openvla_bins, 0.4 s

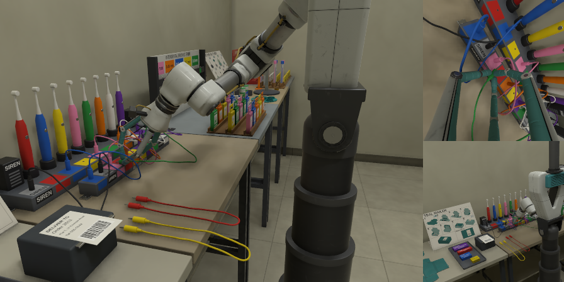R -245 50 934, -60 68 42, -12 -60 80, 7, tips 0 -12 199, 6 3 197, -9 8 199. Base. Camera 391, -1 -95 -31

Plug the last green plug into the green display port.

129 133 129 128 128 128 18 128 122 129 136 132 130 120 132 130 128 128 128
